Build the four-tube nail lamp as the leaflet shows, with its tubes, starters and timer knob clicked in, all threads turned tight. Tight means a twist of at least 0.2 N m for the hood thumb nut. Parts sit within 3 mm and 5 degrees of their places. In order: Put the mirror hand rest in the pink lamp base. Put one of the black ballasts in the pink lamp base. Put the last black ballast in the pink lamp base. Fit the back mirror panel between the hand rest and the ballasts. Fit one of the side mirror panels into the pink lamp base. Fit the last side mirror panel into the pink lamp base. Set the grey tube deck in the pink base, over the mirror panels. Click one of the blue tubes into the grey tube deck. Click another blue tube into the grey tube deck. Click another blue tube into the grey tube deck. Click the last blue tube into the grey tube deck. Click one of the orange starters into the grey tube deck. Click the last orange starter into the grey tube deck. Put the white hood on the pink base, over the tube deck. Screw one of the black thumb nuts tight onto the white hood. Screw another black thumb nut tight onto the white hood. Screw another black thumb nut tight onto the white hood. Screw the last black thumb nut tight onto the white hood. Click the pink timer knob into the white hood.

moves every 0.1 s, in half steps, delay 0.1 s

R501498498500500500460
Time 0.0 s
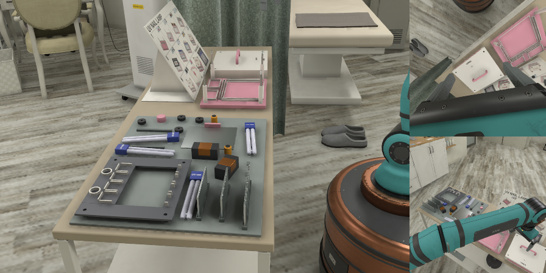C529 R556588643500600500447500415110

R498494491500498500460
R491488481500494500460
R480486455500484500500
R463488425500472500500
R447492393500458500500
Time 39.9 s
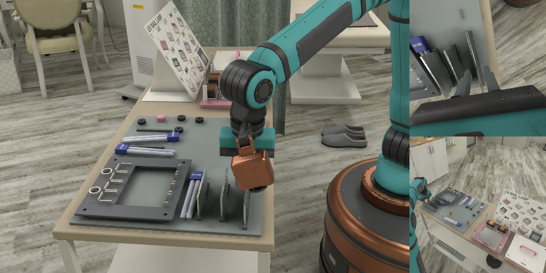C529 R517639439500600501599500485030

R504514501
R502506501
hold
hold
hold
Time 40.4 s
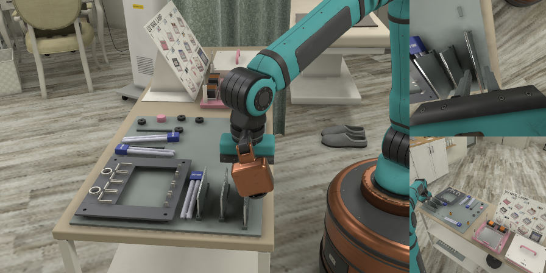C529 R517642439500600501599500485030

R502496501498500499470
hold
hold
hold
hold
hold
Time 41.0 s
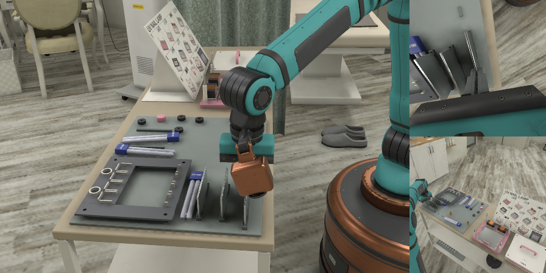C529 R517642439500600500599500485003

R504484501
R503468503
R502446521
R501436548
R497446591
R495466626
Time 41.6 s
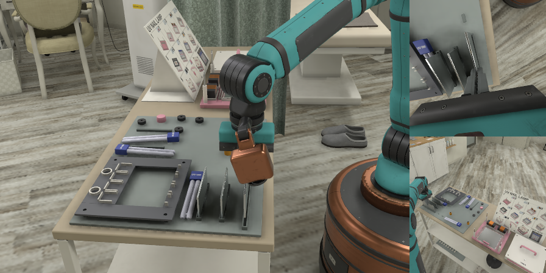C529 R517635443500600500599500485003

R495486648500500500500
R494492657
R494496659499500502500
R493496660
R493498660499500502500
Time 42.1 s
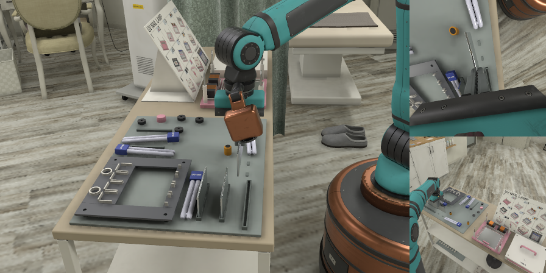C529 R515631474500600498599499485003

R494498659
R494498659500500500500
R494498659500500500500
R493498660
R493498660500500500500
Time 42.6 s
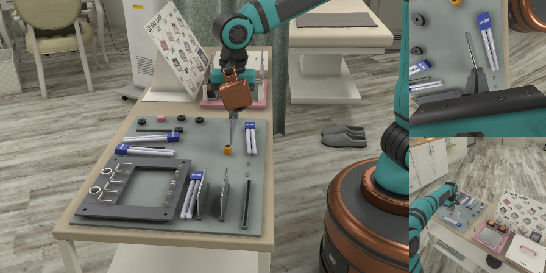C529 R513631510500600496599500486003

R493498660
R494496659499500502500
R494498659
R493498660
R493498660500498500500
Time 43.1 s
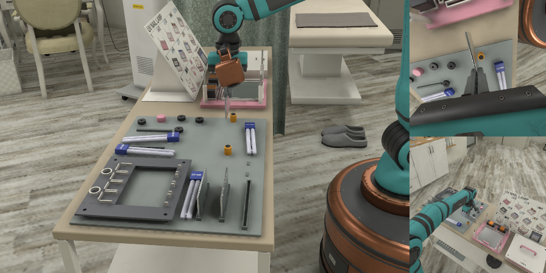C529 R512631545499600495599500486003

R493498660
R493498654
R493498648
R493498631
R496502615500500500500
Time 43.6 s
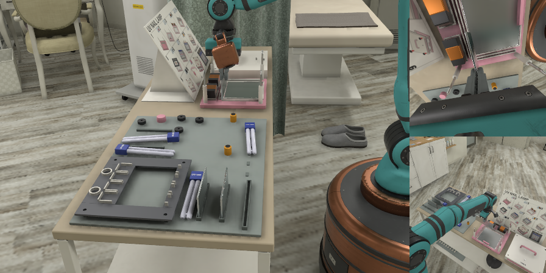C529 R510631580499600494599500487003

R497506591
R497514568
R499518539
R499516516
R501510502
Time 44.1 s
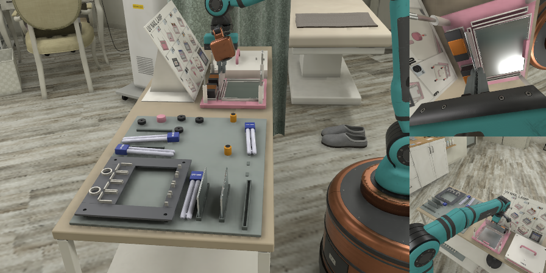C529 R509633600500600493599500487003

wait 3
R502498501
hold
R502500501
R502504501
R502508501
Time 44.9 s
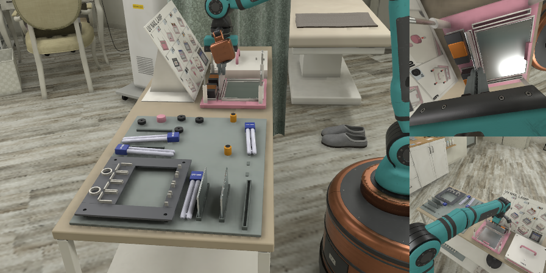C529 R509635600499600494599500487003

R501510502
R501510504
R501510502504500501500
R502510501506500500500
R503510497508500500500
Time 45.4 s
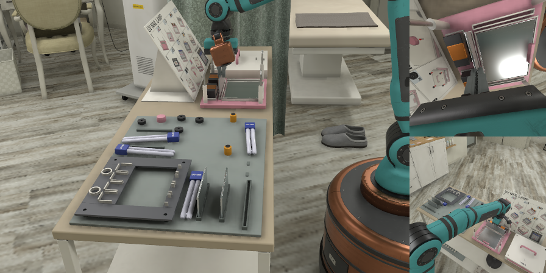C529 R509638601499600494599500487003

R501508496509500498500
R501506496
R501502498504500499500
hold
hold
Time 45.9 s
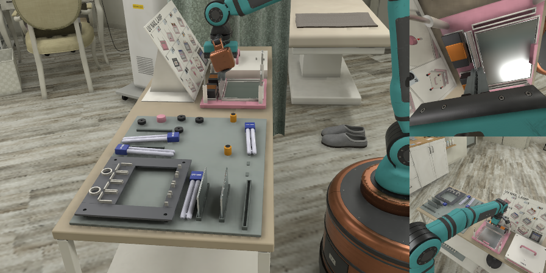C529 R509640600500600500599500487003

R502498501500500500527
hold
hold
R502498499
hold
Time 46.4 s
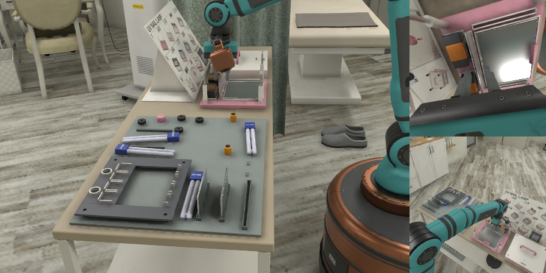C529 R508640600500600500599500487030

hold
R502498501
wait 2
R502496501
R502484501
R502468499
R501446488
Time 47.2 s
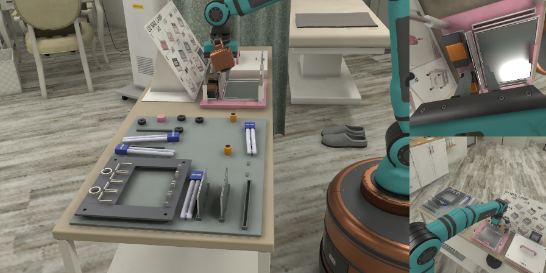C529 R509639600500600500599500487030

R501434469
R495442430
R491462393
R485482363
R485492348
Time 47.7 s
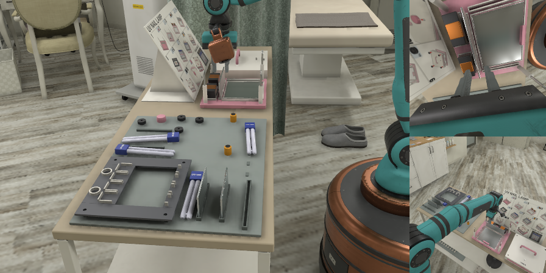C529 R507628586500600500599500487030

R485498342
R487498342
R487498342
R485498342
R485498342
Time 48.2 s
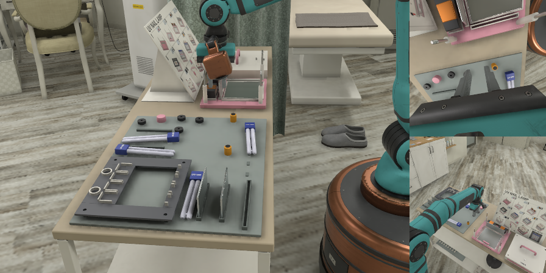C529 R504628551500600501599500487030

R485498342
R487498342
R486498340498502501500
R485498342
R485500342
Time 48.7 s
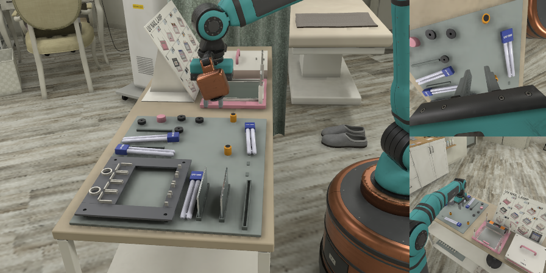C529 R500627516500600501599500486030

R485498342
R485498342
R486498340
R485498342
R486498346
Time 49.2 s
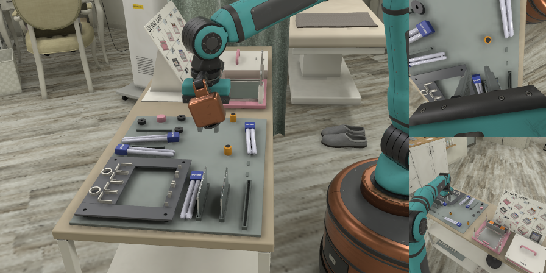C529 R496627480500600501599500486030

R486498354
R490500370
R491502387
R492506412
R494512434
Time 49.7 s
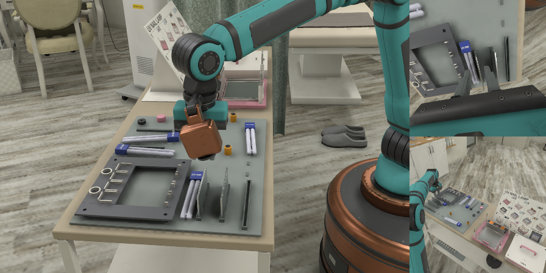C529 R493628450500600500599500486030

R498518462
R501516484
R503510497
hold
R502498501
